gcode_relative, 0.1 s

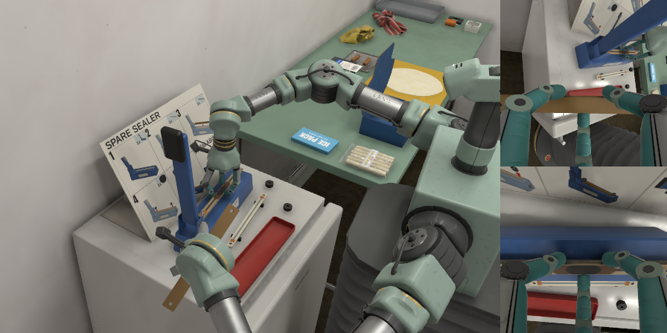R 598 -49 89, 0 0 -100, -47 -89 0, 40, tips 0 -35 146, 31 18 146, -11 7 149. L 466 290 203, 39 -60 -70, 31 -63 71, 46, tips 0 36 146, 31 -17 147, -19 -11 150. Base. Camera 102 903 968, 32 -74 -59, -90 -44 6

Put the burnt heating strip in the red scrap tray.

T1 G91 G1 X-0.2 Y0.1 Z3.6 A0.0 B0.0 C0.0 S26.2
T2 G91 G1 X-0.3 Y0.0 Z0.2 A0.0 B0.0 C0.0 S31.4
